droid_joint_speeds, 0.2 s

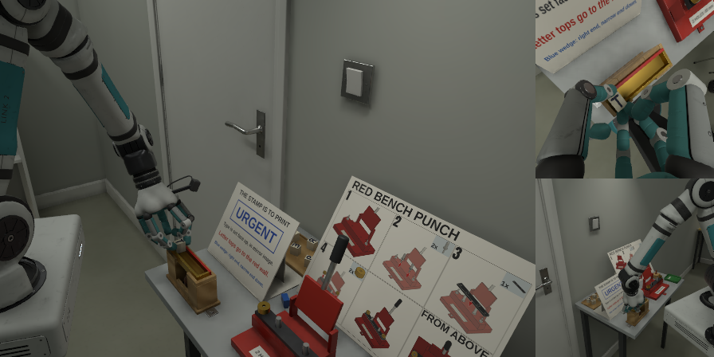R joints -54 16 132 -35 46 -120, 346 223 104, 25 -35 -90, -92 -39 -10, 14, tips 0 -33 148, 25 -8 108, 6 2 142, -6 2 142, -26 -9 108. Torso joints 642. Base. Camera 322 -639 687, 25 86 -44, 96 -27 2

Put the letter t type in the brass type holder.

[0.00, 0.00, 0.00, 0.00, 0.00, 0.00, 1.00, 0.000, -0.052, 0.003, 0.000, 0.000, 0.000, 0.021, 0.031, 0.020, -0.021, 0.031, 0.019, 0.000, 0.000, 0.000, 0.000, 0.000, 0.000, 0.00]
